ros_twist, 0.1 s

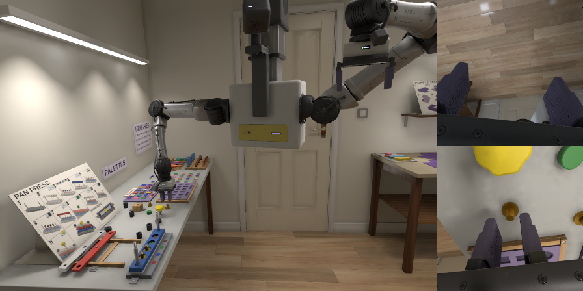R 142 -498 836, 0 0 -100, 36 -93 0, 26. L 342 336 1347, 0 0 -100, 0 -100 0, 94. Base. Camera 1069 288 1333, -88 -44 -19, -44 90 -5

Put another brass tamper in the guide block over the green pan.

right_twist: {linear: {x: -0.008, y: 0.000, z: -0.086}, angular: {x: 0.00, y: 0.00, z: 0.00}}
right_gripper: {position: 0.026}
left_twist: {linear: {x: 0.000, y: 0.000, z: 0.000}, angular: {x: 0.00, y: 0.00, z: 0.00}}
left_gripper: {position: 0.094}
cmd_vel: {linear: {x: 0.000, y: 0.000}, angular: {z: 0.00}}
